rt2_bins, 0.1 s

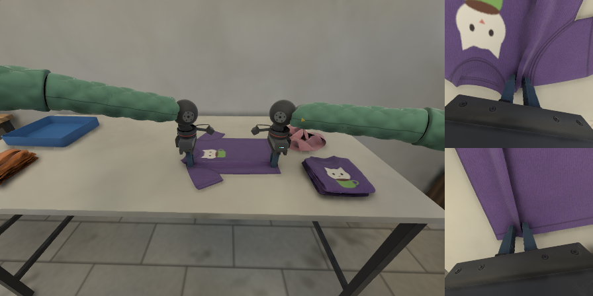R 716 -229 14, 0 0 -100, 100 -5 0, 16. L 733 100 14, 0 0 -100, -100 5 0, 17. Base. Camera 150 -5 442, 85 -3 -53, -4 -100 0

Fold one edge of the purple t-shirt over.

0 129 128 128 128 128 128 229 129 128 128 128 128 128 230 128 128 128
